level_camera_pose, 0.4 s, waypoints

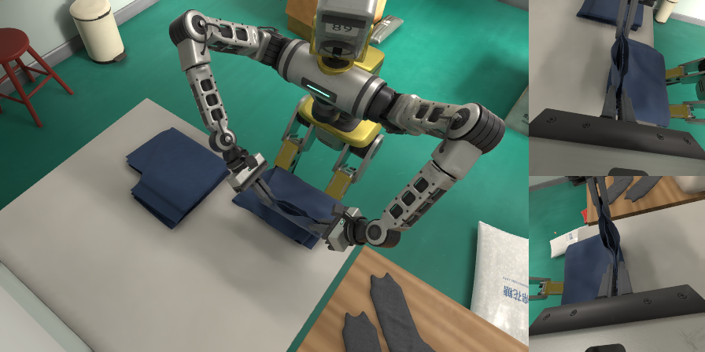R 31 933 564, 60 64 -47, -59 -3 -80, 5. L 152 933 485, -63 65 44, 60 4 80, 5. Base. Camera 1052, 2 82 57, 100 -2 0
R508733391560564453441497420005 L538733371437565544560504580005 B500500500

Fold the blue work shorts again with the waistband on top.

R504743386565564459441510420000 L535743367443565551560490580000
